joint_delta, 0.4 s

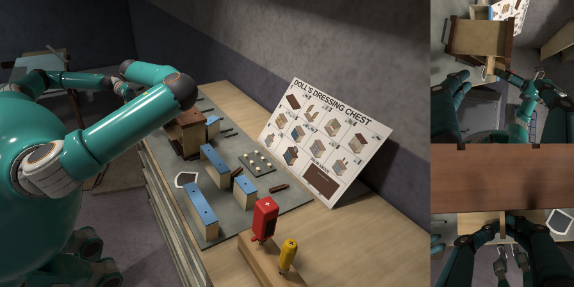R joints 133 45 -85 111 87 -90 -163, 488 -25 142, 36 -13 -92, -24 -97 4, 3, tips 0 -10 145, 12 10 146, -12 10 147. L joints 54 81 -32 114 -19 34 -85, 493 118 165, 20 -97 -12, 3 -11 99, 110, tips 0 64 146, 12 -63 147, -12 -62 147. Torso joints 378. Base. Camera 57 -799 689, 53 60 -60, 75 -66 0

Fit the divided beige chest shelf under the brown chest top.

R497502499490496502488497t500504498i500497499m500497499 L500500500500500500500501t500499500i500500500m500500500 B500500500
